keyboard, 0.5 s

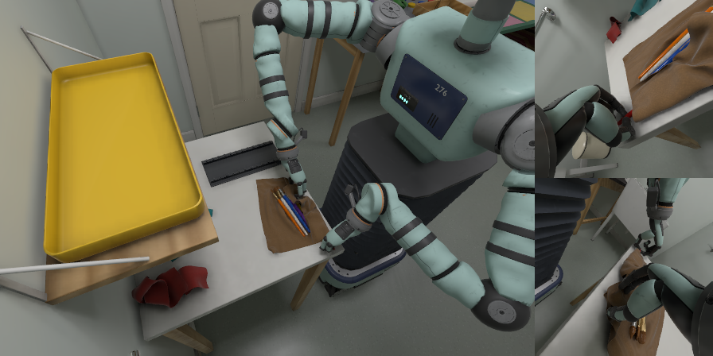R 109 696 477, 0 100 0, 40 0 -91, 36, tips 12 15 105, 18 63 105, 4 63 105. L 195 711 293, 0 100 0, 81 0 59, 0, tips 15 -31 90, 16 -44 91, 5 -38 53. Base. Camera 709, 2 80 59, 100 -3 0

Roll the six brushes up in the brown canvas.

R> f2
